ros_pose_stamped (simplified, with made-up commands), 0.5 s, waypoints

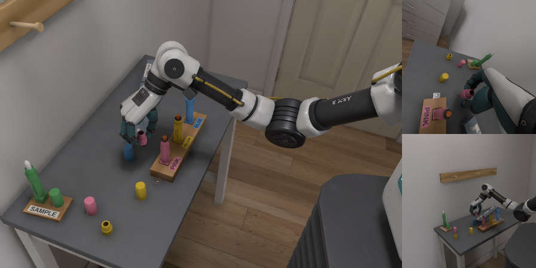R 559 -309 134, 1 -1 -100, 73 68 0, 20, tips 15 28 124, 24 63 125, 7 64 125, -10 42 56, -22 42 51. Base. Camera 377 353 833, 3 -71 -71, -99 -10 5
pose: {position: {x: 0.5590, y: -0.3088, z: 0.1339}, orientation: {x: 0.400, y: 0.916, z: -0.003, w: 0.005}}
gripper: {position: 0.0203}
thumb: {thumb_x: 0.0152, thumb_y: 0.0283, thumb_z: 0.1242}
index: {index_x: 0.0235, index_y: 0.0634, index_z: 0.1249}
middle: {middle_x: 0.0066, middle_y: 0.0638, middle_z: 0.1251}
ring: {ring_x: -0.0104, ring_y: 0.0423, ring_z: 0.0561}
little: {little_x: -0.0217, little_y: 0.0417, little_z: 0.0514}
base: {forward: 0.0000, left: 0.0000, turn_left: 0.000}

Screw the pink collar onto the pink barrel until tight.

pose: {position: {x: 0.5123, y: -0.3256, z: 0.1562}, orientation: {x: 0.250, y: 0.968, z: -0.001, w: 0.002}}
gripper: {position: 0.0057}
thumb: {thumb_x: 0.0162, thumb_y: 0.0380, thumb_z: 0.1218}
index: {index_x: 0.0228, index_y: 0.0591, index_z: 0.1237}
middle: {middle_x: 0.0063, middle_y: 0.0590, middle_z: 0.1234}
ring: {ring_x: -0.0106, ring_y: 0.0426, ring_z: 0.0558}
little: {little_x: -0.0212, little_y: 0.0412, little_z: 0.0517}
base: {forward: -0.0001, left: -0.0002, turn_left: 0.000}
